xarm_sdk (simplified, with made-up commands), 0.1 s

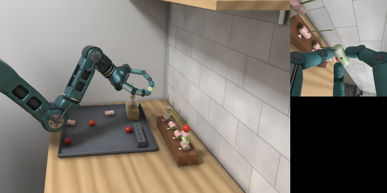R 628 82 207, 84 -41 -35, -5 -70 71, 23, tips 0 -18 151, 19 11 152, -17 10 152. Base. Camera 355 -980 587, 22 91 -35, 97 -24 1
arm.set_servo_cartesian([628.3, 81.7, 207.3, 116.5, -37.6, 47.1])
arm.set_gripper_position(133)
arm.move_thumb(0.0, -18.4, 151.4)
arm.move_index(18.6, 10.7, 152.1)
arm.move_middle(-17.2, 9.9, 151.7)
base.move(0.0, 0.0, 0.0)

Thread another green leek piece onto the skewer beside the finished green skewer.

arm.set_servo_cartesian([644.3, 78.9, 207.9, 103.1, -24.1, 65.6])
arm.set_gripper_position(47)
arm.move_thumb(0.0, -18.8, 151.4)
arm.move_index(14.2, 8.5, 150.4)
arm.move_middle(-14.3, 10.5, 151.0)
